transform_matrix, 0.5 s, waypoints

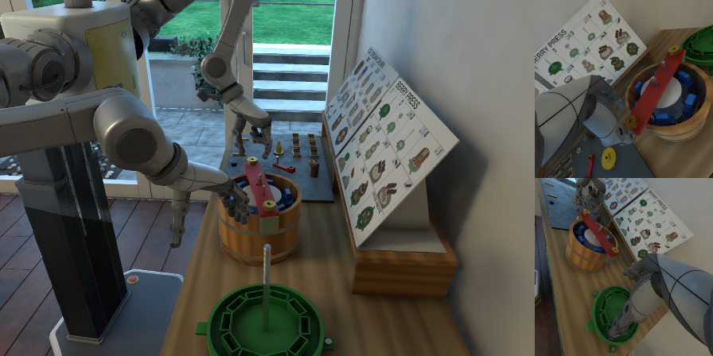R 461 -408 1056, 0 0 -100, 68 73 0, 104, tips 9 -10 133, 25 112 135, 6 113 135, -11 113 131. L 476 -15 1009, 0 -2 -100, -98 19 0, 31, tips 13 -18 134, 16 -84 135, 7 -47 80, -11 -43 71. Base. Camera 637 -931 1463, -11 86 -50, 99 14 2
right matrix: -0.730 0.683 0.000 0.461 0.683 0.730 0.001 -0.408 0.001 0.000 -1.000 1.056; gripper: 0.104; thumb: 0.009 -0.010 0.133; index: 0.025 0.112 0.135; middle: 0.006 0.113 0.135; ring: -0.011 0.113 0.131
left matrix: -0.193 -0.981 -0.003 0.476 -0.981 0.194 -0.021 -0.015 0.021 -0.001 -1.000 1.009; gripper: 0.031; thumb: 0.013 -0.018 0.134; index: 0.016 -0.084 0.135; middle: 0.007 -0.047 0.080; ring: -0.011 -0.043 0.071
base: 0.000 0.000 0.000

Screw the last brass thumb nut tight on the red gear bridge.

right matrix: -0.730 0.684 0.000 0.461 0.684 0.730 0.001 -0.408 0.001 0.001 -1.000 1.056; middle: 0.007 0.113 0.135
left matrix: -0.003 -1.000 0.005 0.474 -1.000 0.003 -0.001 -0.015 0.001 -0.005 -1.000 0.990; gripper: 0.023; thumb: 0.015 -0.024 0.134; index: 0.016 -0.076 0.135
